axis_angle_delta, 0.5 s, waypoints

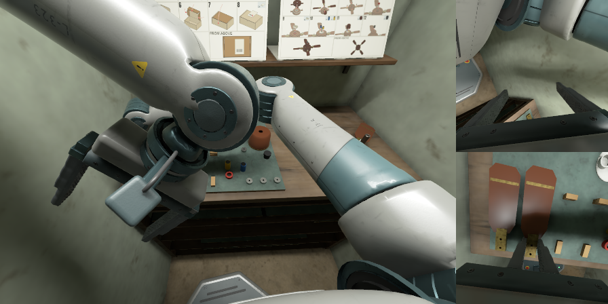R 525 133 51, -1 0 -100, -16 -99 0, 28. L 276 148 290, 2 71 -70, 30 67 68, 128. Base. Camera 134 -15 554, 67 -13 -73, -19 -98 0

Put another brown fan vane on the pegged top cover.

right position: 0.1 -0.7 2.3; rotation: -0.20 -0.57 0.80 0.6; gripper: 0.0
left position: 0.0 0.0 0.0; rotation: 0.98 -0.17 -0.08 0.1
base: 0.0 0.0 0.0
